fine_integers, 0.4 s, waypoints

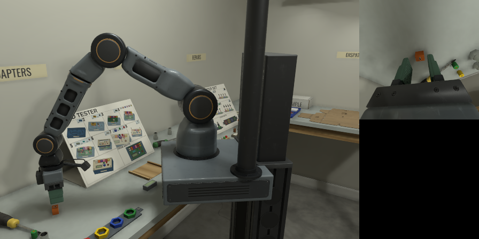R 526 44 62, 0 0 -100, -34 94 0, 38. Base. Camera 184 841 540, -8 -96 -28, -100 8 -1
52567,4350,6188,5439,-30932,-31,3766,0,0,0

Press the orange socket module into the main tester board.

52738,4491,5877,5454,-30972,-63,3766,1,0,0
